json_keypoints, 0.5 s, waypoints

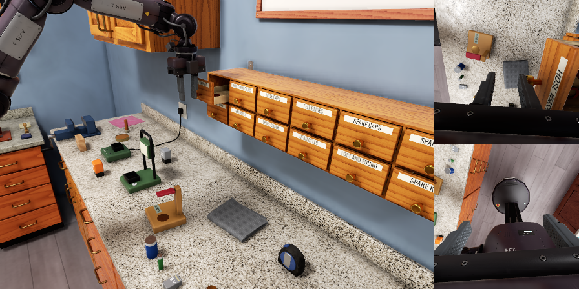R 306 33 632, 0 0 -100, 0 -100 0, 110. L 358 671 415, 0 0 -100, 44 90 0, 34. Camera 866 -73 650, -43 80 -41, 88 48 0
{"right": {"points": [306.4, 33.1, 752.3, 306.3, 98.1, 632.3, 306.3, -31.9, 632.3]}, "left": {"points": [357.9, 671.2, 535.1, 369.8, 695.1, 415.0, 346.3, 646.5, 415.1]}}

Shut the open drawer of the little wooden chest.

{"right": {"points": [307.0, 34.4, 752.1, 306.9, 99.3, 632.1, 306.9, -30.7, 632.2]}, "left": {"points": [384.4, 724.5, 534.1, 396.7, 748.7, 414.2, 373.2, 700.1, 414.1]}}
